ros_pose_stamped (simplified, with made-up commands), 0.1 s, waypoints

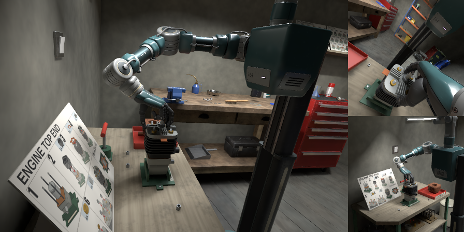R 453 -15 1013, -18 -2 -98, -98 -1 18, 69, tips 15 6 124, 24 89 125, 7 91 125, -10 40 66, -21 39 59. Base. Camera 573 645 1265, -26 -92 -30, -97 23 12
pose: {position: {x: 0.4530, y: -0.0147, z: 1.0127}, orientation: {x: 0.709, y: -0.699, z: -0.060, w: 0.071}}
gripper: {position: 0.0690}
thumb: {thumb_x: 0.0149, thumb_y: 0.0059, thumb_z: 0.1243}
index: {index_x: 0.0235, index_y: 0.0886, index_z: 0.1250}
middle: {middle_x: 0.0067, middle_y: 0.0912, middle_z: 0.1249}
ring: {ring_x: -0.0101, ring_y: 0.0402, ring_z: 0.0659}
little: {little_x: -0.0214, little_y: 0.0390, little_z: 0.0594}
base: {forward: 0.0000, left: 0.0000, turn_left: 0.000}

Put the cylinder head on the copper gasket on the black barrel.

pose: {position: {x: 0.4532, y: -0.0148, z: 1.0145}, orientation: {x: 0.711, y: -0.697, z: -0.059, w: 0.070}}
gripper: {position: 0.0670}
thumb: {thumb_x: 0.0149, thumb_y: 0.0063, thumb_z: 0.1243}
index: {index_x: 0.0236, index_y: 0.0882, index_z: 0.1251}
middle: {middle_x: 0.0067, middle_y: 0.0883, middle_z: 0.1248}
ring: {ring_x: -0.0101, ring_y: 0.0402, ring_z: 0.0662}
little: {little_x: -0.0211, little_y: 0.0391, little_z: 0.0597}
base: {forward: 0.0000, left: -0.0002, turn_left: 0.000}
